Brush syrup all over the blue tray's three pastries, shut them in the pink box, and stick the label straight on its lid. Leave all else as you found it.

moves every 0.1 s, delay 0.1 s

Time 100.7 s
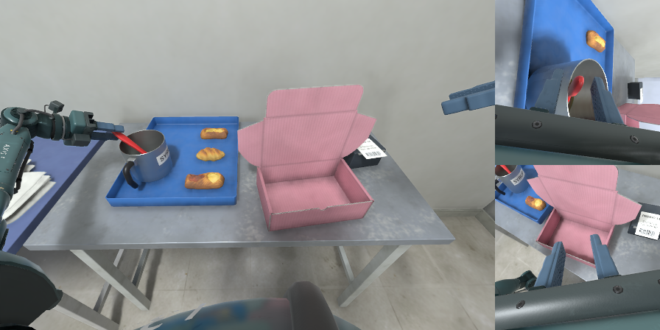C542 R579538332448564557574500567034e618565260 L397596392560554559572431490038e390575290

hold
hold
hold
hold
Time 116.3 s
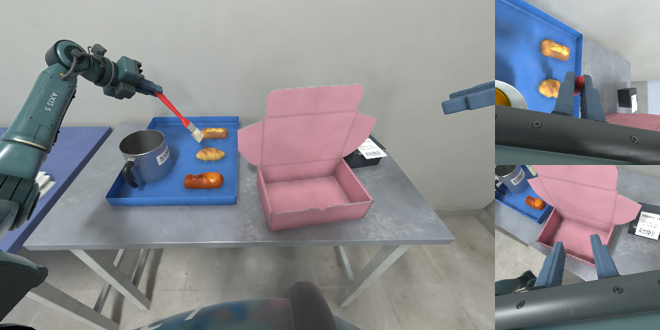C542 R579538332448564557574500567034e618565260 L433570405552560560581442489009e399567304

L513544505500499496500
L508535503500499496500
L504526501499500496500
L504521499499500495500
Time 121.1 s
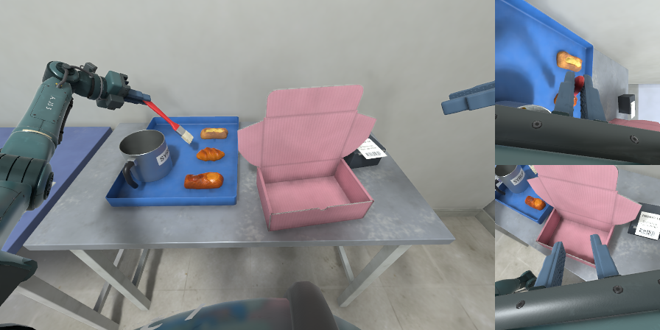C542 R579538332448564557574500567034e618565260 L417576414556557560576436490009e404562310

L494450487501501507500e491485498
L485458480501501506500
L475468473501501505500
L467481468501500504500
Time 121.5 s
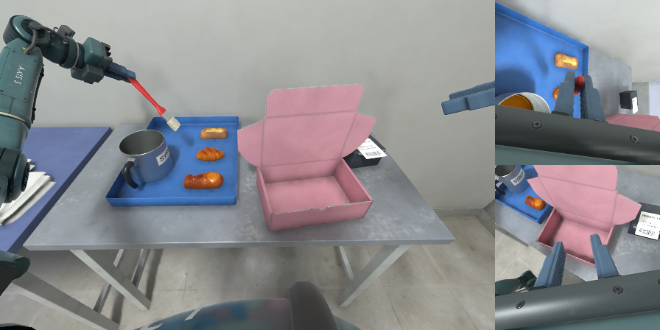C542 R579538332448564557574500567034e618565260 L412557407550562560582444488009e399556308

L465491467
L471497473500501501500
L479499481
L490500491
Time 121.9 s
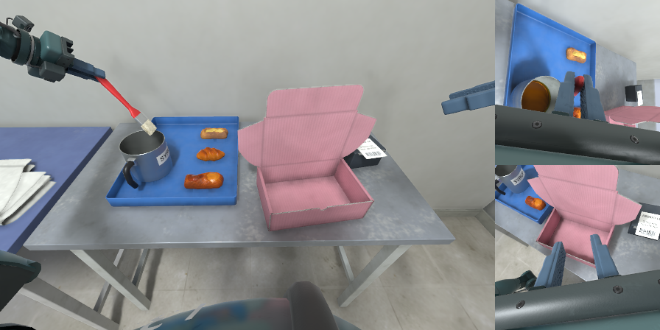C542 R579538332448564557574500567034e618565260 L399553394549563561584447487009e387556297

hold
L500500500
hold
hold
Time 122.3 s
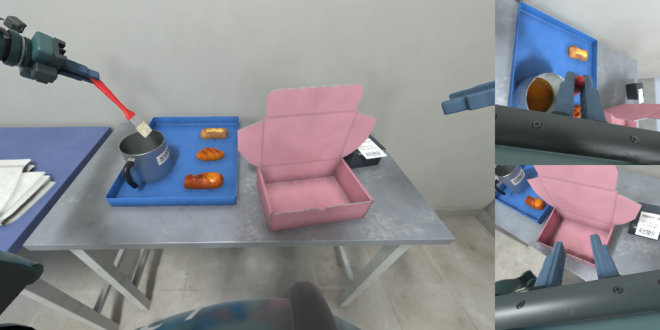C542 R579538332448564557574500567034e618565260 L398553393549563560584447488009e386556297

hold
hold
hold
hold
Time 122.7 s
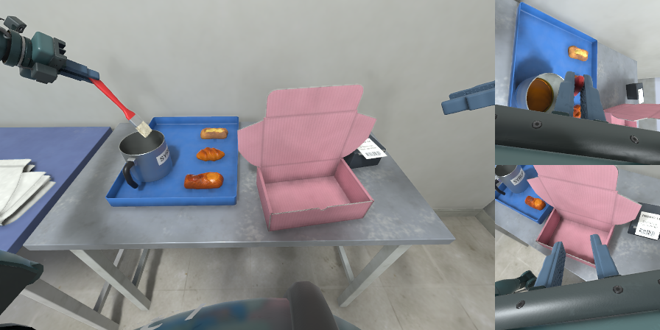C542 R579538332448564557574500567034e618565260 L398553393549563560584447488009e386556297

hold
L499500498500499500500 B500500499
L498500497 B501501498
L497500495500499500500 B502503496
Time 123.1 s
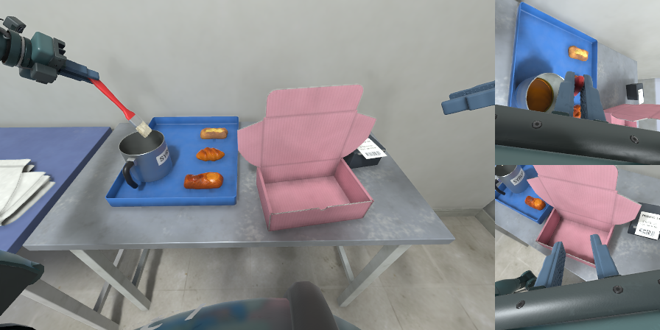C542 R579538332448564557574500567034e618565260 L397553393548563561584447488009e386556296

L496500494500499500500 B502504495
L495500492500499500500 B502504493
L494499490500499500500 B503504492
L494500488500498500500e493504489 B504505491
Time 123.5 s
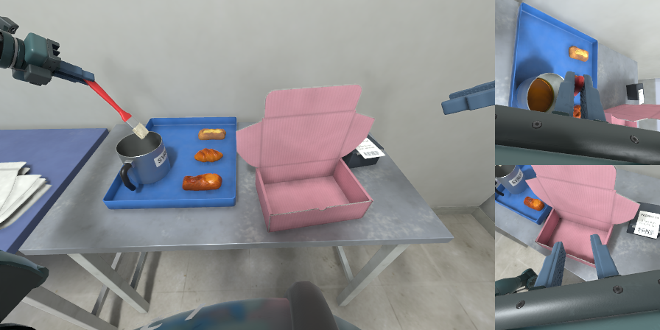C542 R579538332448564557574500567034e618565260 L396553390547563562584447489009e384556293

L493501487500498500500 B504507490
L492501486500498500500 B504508488
L492500484500497500500 B505508487
L492500482500497500500 B506508486
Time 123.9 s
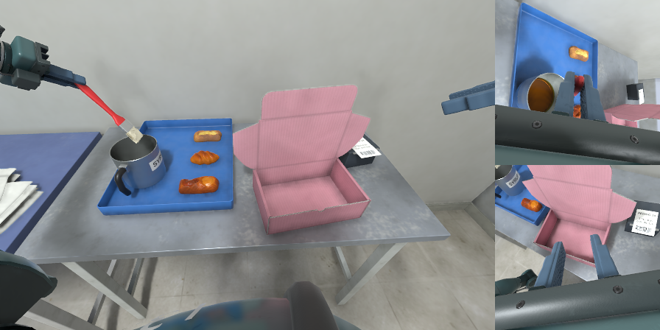C542 R579538332448564557574500567034e618565260 L392553384545563564585447493009e379558286

L492500481499497500500 B506509485
L491500480499498500500 B506509484
L490500479500497500500 B506510483
L490500478500497500500 B507510482
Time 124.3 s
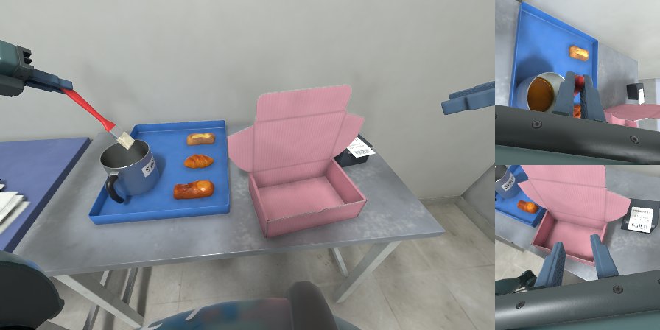C542 R579538332448564557574500567034e618565260 L389553375542563565585447496009e376559277

L490501477500496500500 B507511482
L490500476500496500500 B507511481
L490500475500496500500 B507512481
L490500474500497500500 B508512480
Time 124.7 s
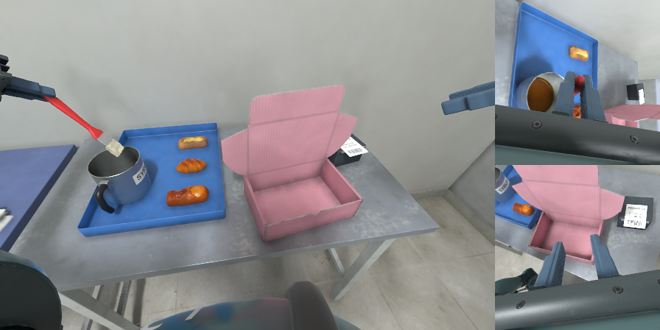C542 R579538332448564557574500567034e618565260 L385553365538563568585447501009e376567271

L490501475499496499500 B508512480
L491501475499496500500 B508512480
L492500474500496500500 B508512480
L491500473500496500500 B508512480
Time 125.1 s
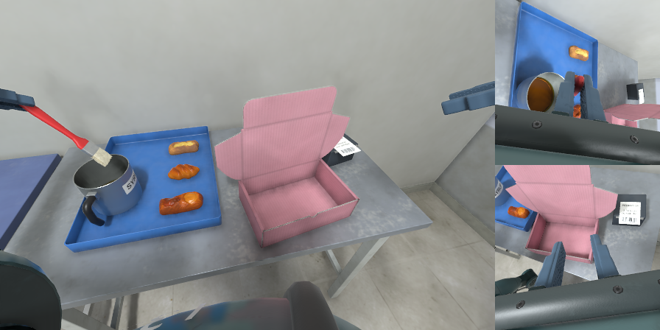C542 R579538332448564557574500567034e618565260 L381553356535563569585447505009e378572267

L492500473500496500500 B508512480
L493500474499496500500 B508512480
L493500474499496500500 B507512480
L494500475500497500500 B507511481
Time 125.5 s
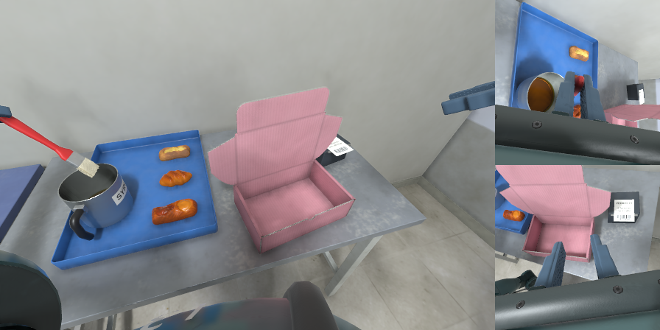C542 R579538332448564557574500567034e618565260 L378553343530563571584447512009e380579263

L494500475500497500500 B507511482
L495501476500497500500 B507511482
L495501478500497500500 B507511483
L495500478500497500500 B507510484
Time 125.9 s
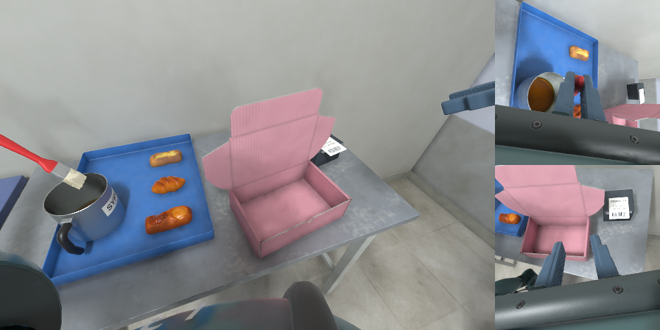C542 R579538332448564557574500567034e618565260 L376553334527563573584447515009e382582259

L496500479499497500500 B506509485
L498500481499497500500 B505508485
L498500482500497500500 B505508486
L497500483500497500500 B505508487
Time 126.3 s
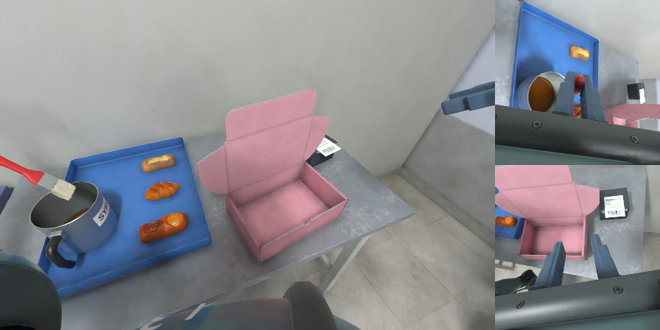C542 R579538332448564557574500567034e618565260 L374553326524563574583447519009e383585257

L497501485 B504507489
L498500487500499500500 B504506490
L499499488500498500500 B503505491
L499500490e501502493 B503504493
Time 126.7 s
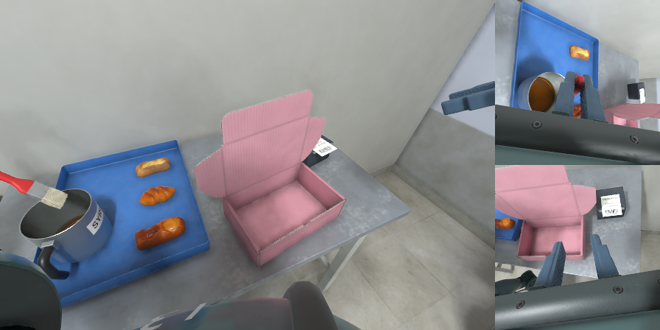C542 R579538332448564557574500567034e618565260 L373553319521563575582447521009e384587256

L499500492500499500500e500501492 B502504494
L499500494e500501493 B502503495
L500500496500499500500e500501496
Le500501498 B501501499
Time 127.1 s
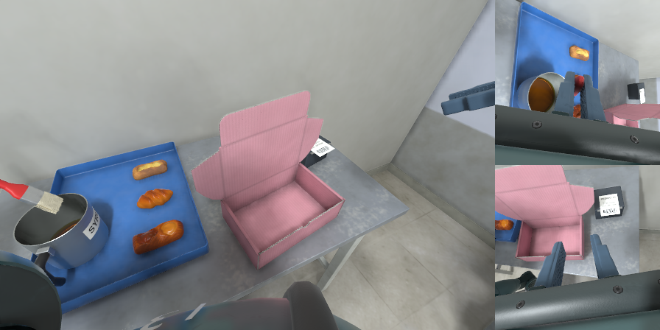C542 R579538332448564557574500567034e618565260 L373554316520563575582447522009e385587253

hold
hold
hold
hold
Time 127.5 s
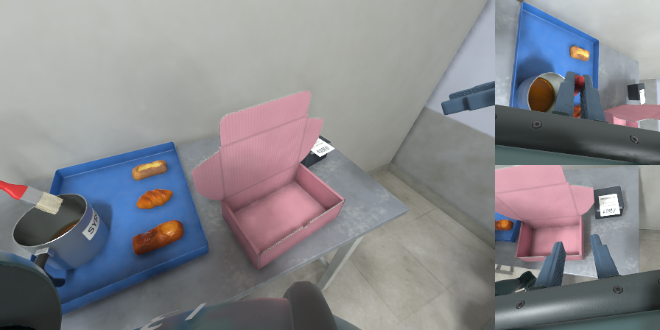C542 R579538332448564557574500567034e618565260 L373553316520563575582447523009e385587253

hold
hold
hold
hold
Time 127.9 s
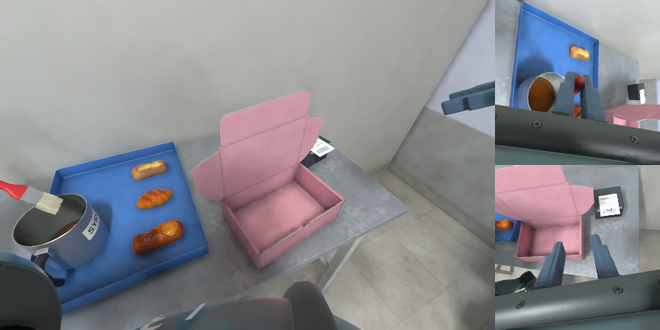C542 R579538332448564557574500567034e618565260 L373553316520563575582447523009e384587253

hold
hold
hold
hold
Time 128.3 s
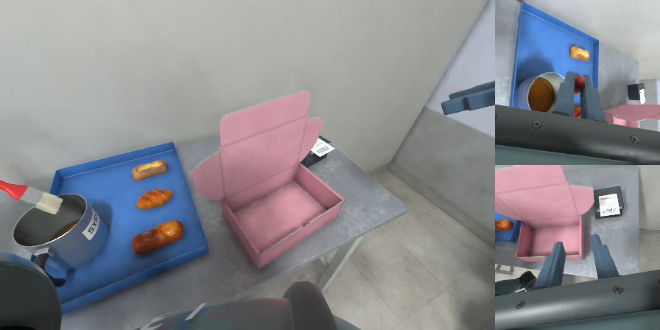C542 R579538332448564557574500567034e618565260 L373553316520563575582447523009e384587253

hold
hold
L500508500e503504490
L500517500e506508479
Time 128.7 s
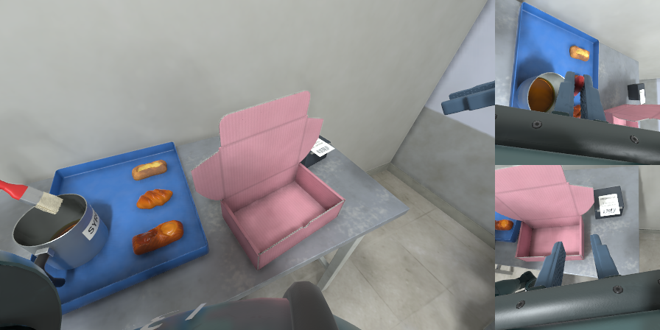C542 R579538332448564557574500567034e618565260 L373553316520563575582447523009e384587253

L500528499e511512469
L500536499e514514463
L500541500e516512460
L500541500e517508461
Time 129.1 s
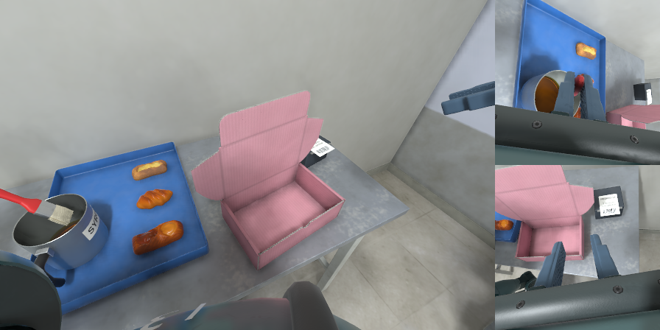C542 R579538332448564557574500567034e618565260 L373566316520563575582447523009e388591241

L500540499e519510471
L500539499
L500533499
L500523500
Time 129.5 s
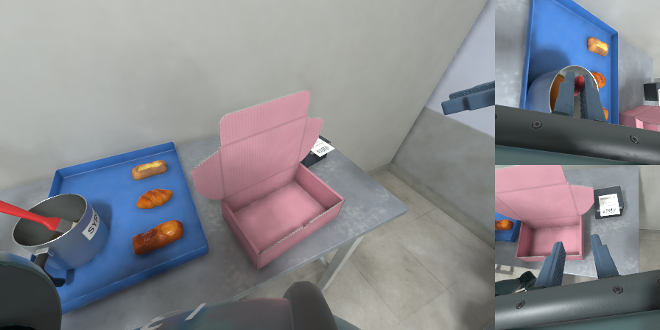C542 R579538332448564557574500567034e618565260 L373583316520563575582447522009e396596229

L500512500
hold
hold
hold
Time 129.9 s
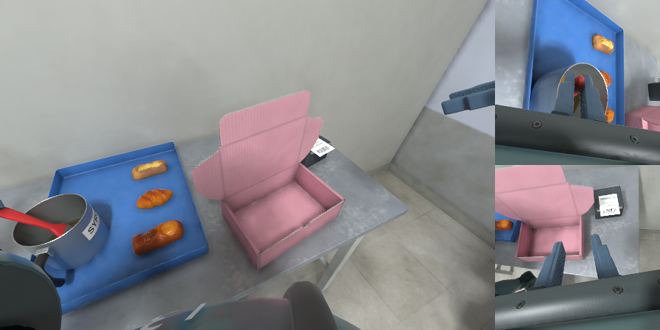C542 R579538332448564557574500567034e618565260 L373588316520563575582447522009e400598227

hold
hold
hold
hold
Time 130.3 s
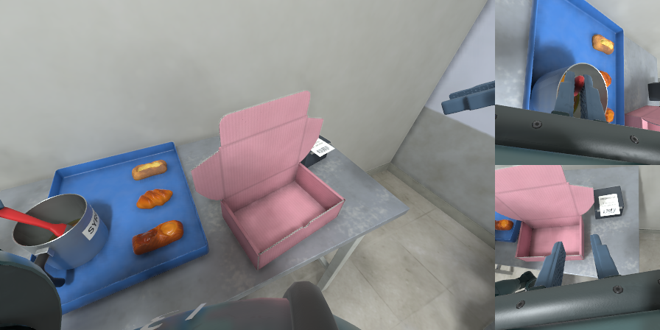C542 R579538332448564557574500567034e618565260 L373587316520563575582447523009e400598228

L500490500
L500479500
L500464500
L501453500
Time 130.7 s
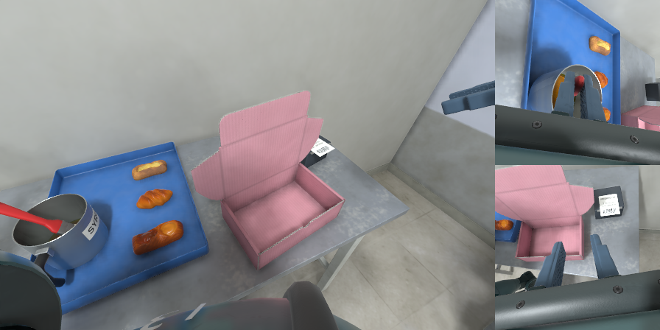C542 R579538332448564557574500567034e618565260 L373582316520563575582447523009e398597228

L501447500
L502448503e468467509
L506455516e470465511
L511465530501500499500e475470519
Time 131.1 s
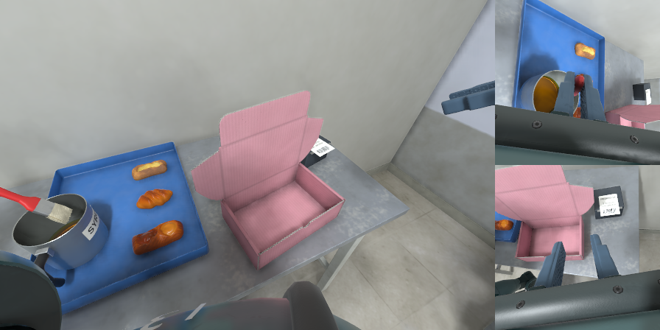C542 R579538332448564557574500567034e618565260 L374560317520563575582447523009e385586233

L515481542e481477523
L517493549501500499500e486481524
L518500551e490485527
L518502551501500499500e490482526
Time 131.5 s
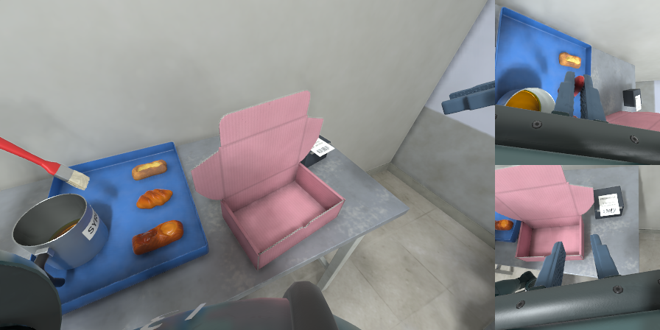C542 R579538332448564557574500567034e618565260 L380553335520563575581446523009e376575242

L518507550501499498500
L517514549501498497500
L515525543502495496500
L513535536502493495500
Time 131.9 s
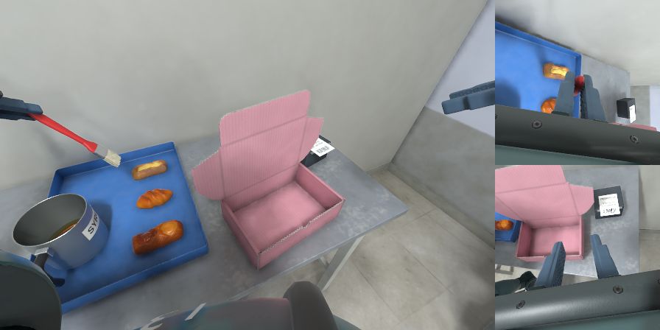C542 R579537332448564557574500567034e618565260 L388559357520562576579443525009e372566252

L511543527503492494500
L509547520503491493500
L508551516503491493500
L508549514503492493500
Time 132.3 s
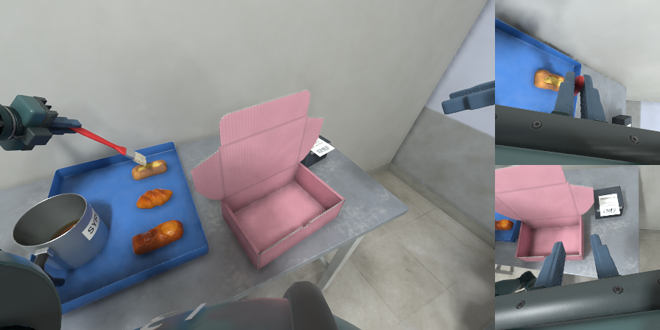C542 R579537332448564557574500567034e618565260 L391575366516558580571437531010e373569252

L507539510502495495500
L507528506e504507499
L511518503
L513511502500500500500
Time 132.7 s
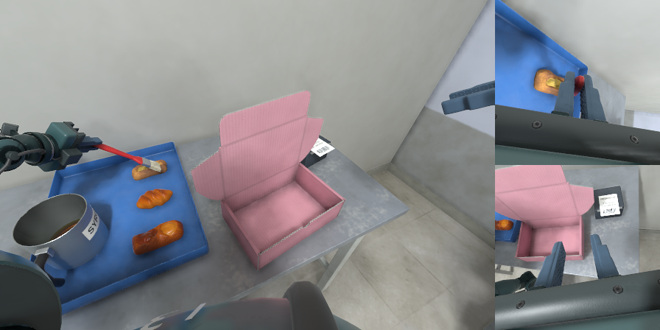C542 R579538332448564557574500567034e618565260 L395591370514555582566432534009e376575252

L504502499
L491497494
L482496491
L480496491499500501500
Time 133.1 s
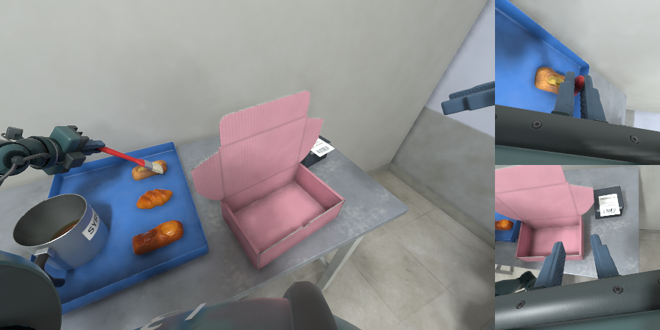C542 R579538332448564557574500567034e618565260 L394591369514555582565432534009e376575251

L480496491499499502500
L480497491499499503500
L481499490
L481501490499500502500
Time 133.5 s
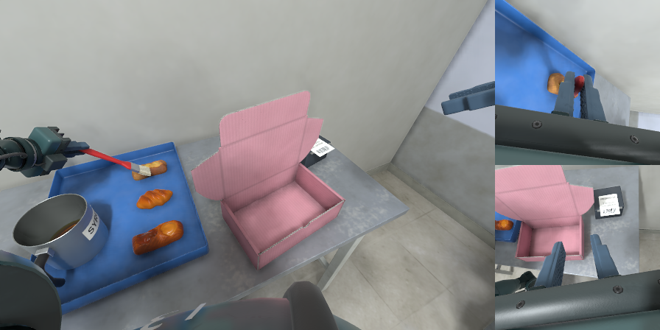C542 R579538332448564557574500567034e618565260 L386590365512556582567434535009e376575247

L482503490
L482504491500500501500
L482507491
L483508492e501501491
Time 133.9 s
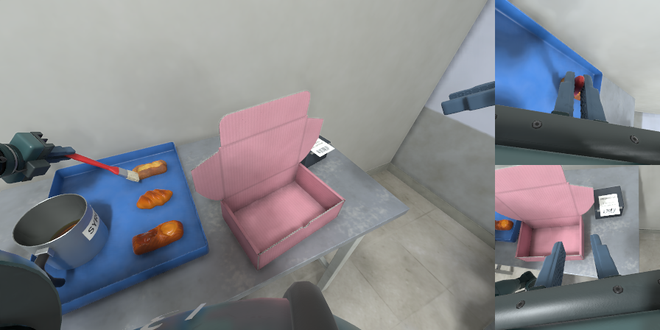C542 R579538332448564557574500567034e618565260 L378592360512557581568436535009e377577242

L489499495
L496487499
L504478506
L509478514500500499500
